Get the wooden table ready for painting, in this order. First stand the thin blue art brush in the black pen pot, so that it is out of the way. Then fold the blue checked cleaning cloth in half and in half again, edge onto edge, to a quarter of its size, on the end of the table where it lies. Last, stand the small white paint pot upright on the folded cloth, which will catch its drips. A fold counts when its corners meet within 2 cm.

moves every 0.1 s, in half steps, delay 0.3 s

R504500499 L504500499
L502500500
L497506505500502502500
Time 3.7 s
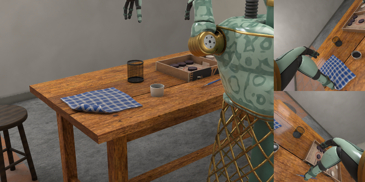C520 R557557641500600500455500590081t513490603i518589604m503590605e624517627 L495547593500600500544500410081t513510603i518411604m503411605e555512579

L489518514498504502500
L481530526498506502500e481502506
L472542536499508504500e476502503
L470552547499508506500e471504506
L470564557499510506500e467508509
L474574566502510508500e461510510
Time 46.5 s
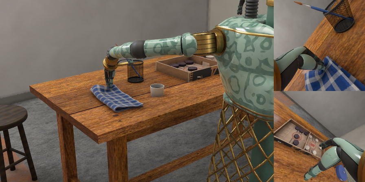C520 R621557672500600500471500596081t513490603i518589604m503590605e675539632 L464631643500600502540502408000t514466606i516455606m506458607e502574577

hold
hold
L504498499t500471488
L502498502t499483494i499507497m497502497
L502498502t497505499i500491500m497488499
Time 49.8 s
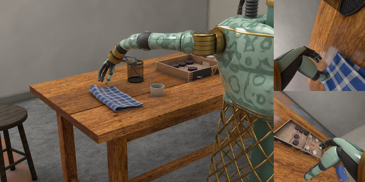C520 R621557672500600499471501596081t513490603i518589604m503590605e675539632 L458626646467591476551495414044t513489605i518433606m503432606e507568588

L503530495
L505532495
L505526493
L503520493
hold
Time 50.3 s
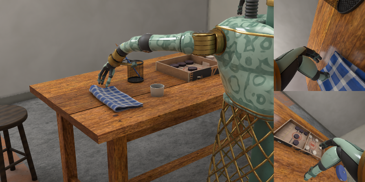C520 R621557672500600499471501596081t513490603i518589604m503590605e675539632 L458631646467591476551495414044t513489605i518433606m503432606e509572590

L505502495
hold
hold
L505502493t500495500i500505500m500505500
L506502491t500494500m500506500
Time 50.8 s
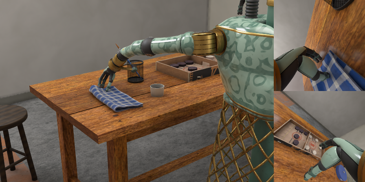C520 R621557672500600500471500596081t513490603i518589604m503590605e675539632 L458635645467591476551495414044t512489605i517433606m503432606e510575591

L506502489m500506500
L506502489t501495500i501506500m500506500
L506500489t501495500i501506500m500506500
L504500489t501495500i501506500m500506500
L504502489t501495500i500507500m500506500
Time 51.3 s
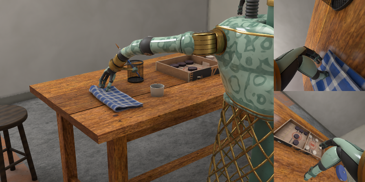C520 R621558672500600499471501596081t513490603i518589604m503590605e675539632 L459635645467591476551496414033t512484605i517436606m503439606e509573589

L506502489t500495500i500507500m500506500
L506502489t500494500i500507500m500506500
L504502491t500495499i500508499m500506499e498506492
L504502491t501494499i500508499m500506499
L506502489t501494500i500507500m500506500
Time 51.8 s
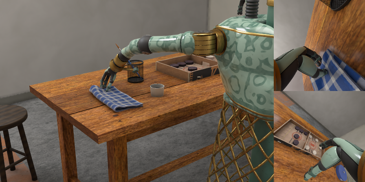C520 R621557672500600499471501596081t513490603i518589604m503590605e675539632 L460635643467591476551496414018t512477605i518445606m503448606e507572587

L504500489i500506500m500505500
L504500491t501495500i500507500m500505500
L504502491t501494500i500508499m500506500
L504502489t501493500i500509498m500506500
hold
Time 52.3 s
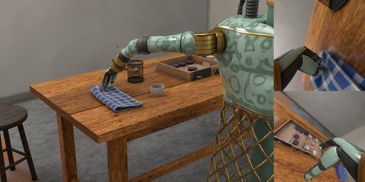C520 R621557672500600499471501596081t513490603i518589604m503590605e675539632 L461635642467591476551495414005t512472605i518453607m503456606e506571585

L503500493t502487496i499509497m501506497
L504488491t503478492i498515494m501509495
L504476489t504472489i497518492m501511494
L504468487
L508468488
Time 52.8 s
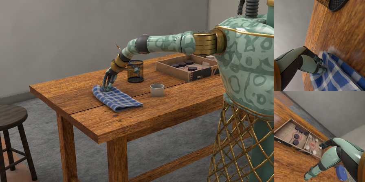C520 R621558672500600499471501596081t513490603i518589604m503590605e675539632 L461634641467591476551495414001t511472606i517458606m504459607e504570583

L506480491
hold
hold
hold
hold
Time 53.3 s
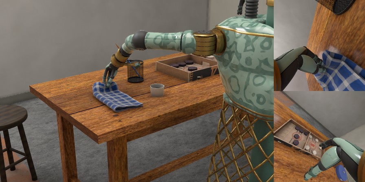C520 R621557672500600500471500596081t513490603i518589604m503590605e675539632 L462628639467591476551495414000t512471606i518458605m504459607e502566580

hold
L502498500
hold
hold
hold
hold
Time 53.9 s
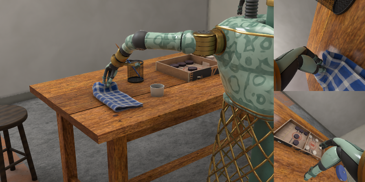C520 R621557672500600500471501596081t513490603i518589604m503590605e675539632 L462628640467591476551495414000t512471606i518458605m504460607e503566580

Re496498503 Le507488515
Le513478524
Le515476526
Le518470531
Le518476531
Le518484527
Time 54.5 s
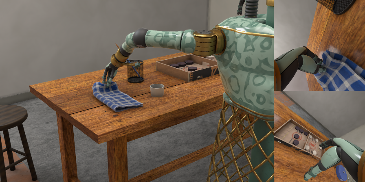C520 R621557672500600500471501596081t513490603i518589604m503590605e675538632 L462628640467591476551495414000t512471606i518458605m504460607e504562583

Le520486527
Le522488526
Le523490526
Le522496526
Le522500526
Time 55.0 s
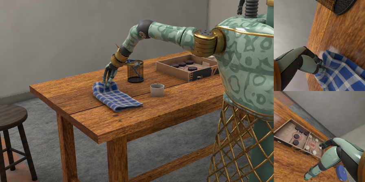C520 R621557672500600500471501596081t513490603i518589604m503590605e675538632 L462628640467591476551495414000t512471606i518458605m504460607e509555589

Le520500520
Le518504521
hold
Le513508516
hold
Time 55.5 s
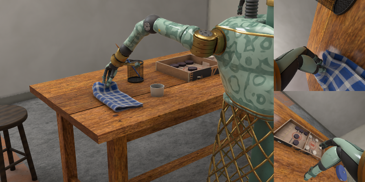C520 R621557672500600499471501596081t513490603i518589604m503590605e675539632 L462628640467591476551495414000t512471606i518458605m504460607e515553596

Le510508510
L506492489502500502500
L514484479504500501500
L527472460507500503500
L539460437509500506500
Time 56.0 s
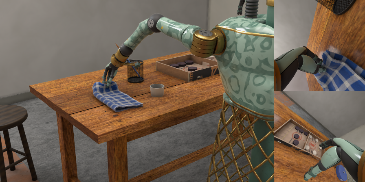C520 R621558672500600499471501596081t513490603i518589604m503590605e675539632 L462628639467591476551495414000t512471606i518458605m504460607e519552599

L547464419514500507500t503473489
L553476408514498507500
L555492406514498507500
L553504406513500506500e515496505
L548518413511500506500e488510500
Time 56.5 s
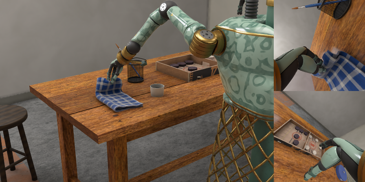C520 R621557672500600499471501596081t513490603i518589604m503590605e675539632 L471619625462591485550506414000t512471606i518458605m504459607e534539603

L542530424511500506500e477532507
L536542436511500504500
L532548445509500504500
L524544457507500505500
L517532470507500503500
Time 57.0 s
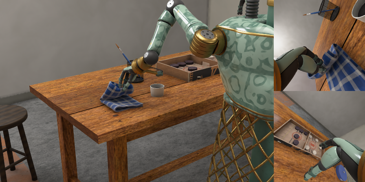C520 R621557672500600499471501596081t513490603i518589604m503590605e675538632 L484623603455589496550521416000t512471606i518458605m504459607e532545605

L509516484
L503506493
hold
hold
L500500498
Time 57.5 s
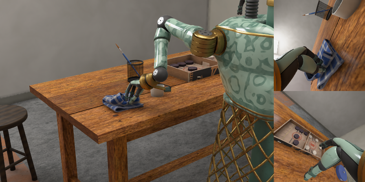C520 R621557672500600499471501596081t513490603i518589604m503590605e675539632 L488631595453588500549526417000t512471606i518458605m504459607e526556605

hold
hold
L498502498
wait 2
L501500496
L503500493t503481493i499509496m500503497
L502498491t501500498i500491501m499487500
L502498491t501516499i500478501m500474501
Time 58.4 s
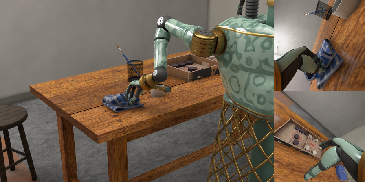C520 R621557672500600499471501596081t513490603i518589604m503590605e675539632 L488631595453588500549526417000t512471606i518458605m504459607e526556605

L502500491t501521499i499477500m500476499
L502500491t500519499i498478498
L503498493t500509499i499490498m500493498
L503498493t500503500
L503496493499500496500
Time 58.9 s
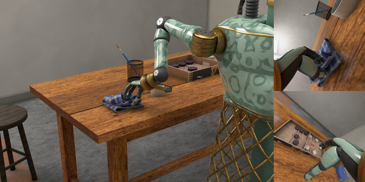C520 R621557672500600499471501596081t513490603i518589604m503590605e675539632 L489630593453588500549526417040t513487605i518435606m503434606e526557604

L502492491500502492500i500501501
L502486489501504484500
L502478487500506478500
L500472490501508473500
L500470490500508471500
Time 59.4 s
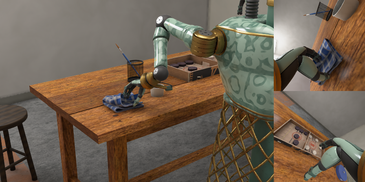C520 R621558672500600499471501596081t513490603i518589604m503590605e675539632 L490628592459591501549523416047t513491605i518431605m503431605e524553603

L498472492500508471500
L499476494499508474500
L499482496498506482500
L500488498500504490500
hold
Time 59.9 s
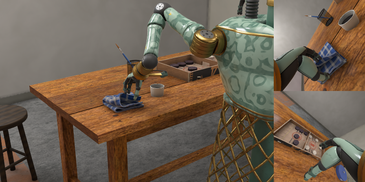C520 R621557672500600499471501596081t513490603i518589604m503590605e675539632 L491621590484599503547510413046t513490605i518432606m503431605e523541597

hold
hold
hold
L505500505500500498500t500504500i500495500m500496500
L513498516499500496500t500512500i500487500m500487500
L523494532498502492500t500520499i500484500m500480500e539492521
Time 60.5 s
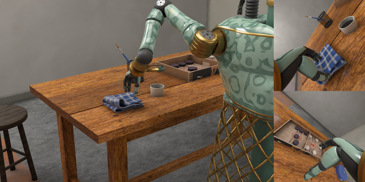C520 R621557672500600499471501596081t513490603i518589604m503590605e675539632 L491620590488599503546508412046t513490605i518432606m503431605e523539596

L532492547498504490500i500487499
L540494559498502490500i500491498
L546496566498502490500e562478514
L548500570498502492500e551468498
L548504568499502494500e534466487
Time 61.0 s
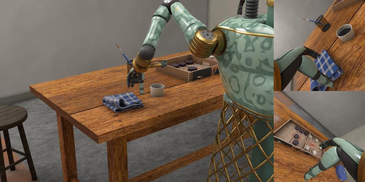C520 R621557672500600499471501596081t513490603i518589604m503590605e675539632 L498618600496600501545503411081t513510603i518414605m503412605e534536601

L550506568e526474487
L550508566e521482492
L545508561e516490497
L539506551e512496500
L527504535e507500503
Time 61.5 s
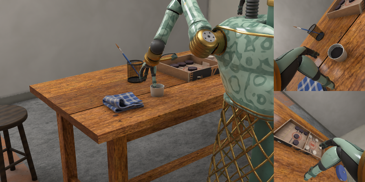C520 R621557672500600500471501596081t513490603i518589604m503590605e675538632 L511619620499600499544500410081t513511603i518411604m503411605e545528599

L516504521e503502504
hold
L502500500
hold
hold
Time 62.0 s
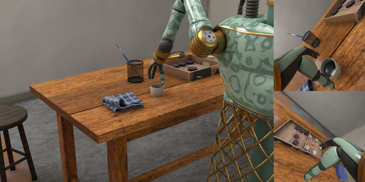C520 R621558672500600499471501596081t513490603i518589604m503590605e675538632 L518621629500600500544500410081t513511603i518411604m503411605e547528599

L500510498
L498522498e488518513
L497534496e481526516
L499540496e479532518
L500534498e483530516
L502526498e486522511
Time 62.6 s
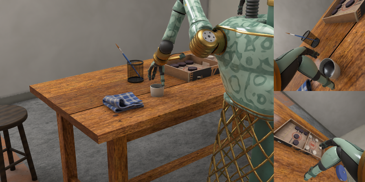C520 R621558672500600499471501596081t513490603i518589604m503590605e675538632 L518624629500600500544500410081t513511603i518411604m503411605e545531601

L501514496
L499504496
hold
hold
Lt500491501i500504501m500504500
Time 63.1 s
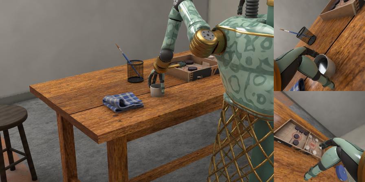C520 R621558672500600499471501596081t513490603i518589604m503590605e675538632 L518631629500600500544500410081t513511603i518411604m503411605e542536604

Lt500490501i500505501m500505500
Li500505501m500505500
Lt500494500i500501499m500505500
Lt500494500i500494498m500505500
Lt500493500m500505500
Lt500493500m500505500
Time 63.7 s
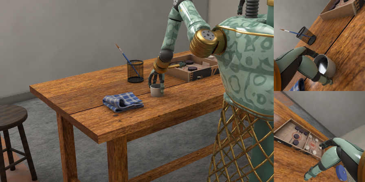C520 R621558672500600499471501596081t513490603i518589604m503590605e675538632 L518631629500600500544500410071t513501604i517420607m503416605e542536604

Lt500493500m500505500
Lt500499500m500505500
Lm500505500
Lm500505500
Lt500495500i500499500m501500500
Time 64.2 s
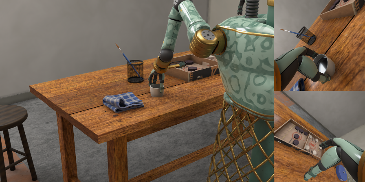C520 R621557672500600499471501596081t513490603i518589604m503590605e675538632 L518631629500600500544500410061t513493604i517416606m503424605e542536604

Lt500488500i500502501m500501500
Lt501483499i500506501m500502499
L500498498t500486499m500505499
L500490498t500487499i500506501m500508499
L497478496m500509499
L490464490
